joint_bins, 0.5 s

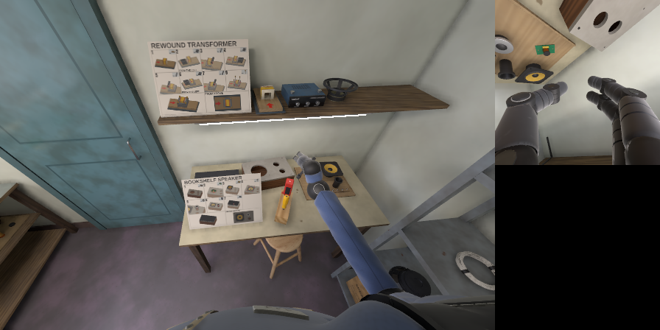R joints 6 27 -12 113 15 -69 -35, 827 -413 1038, 75 -28 -60, 58 71 40, 35, tips 0 -29 176, 15 27 178, -15 28 178. Torso joints 934. Base. Head -5 45. Camera 135 -16 1752, 70 -6 -71, -10 -100 0

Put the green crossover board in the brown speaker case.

171 85 192 68 61 76 104 58 128 128 128 128 128 128 128 128 128 128 128 128 128 128 128
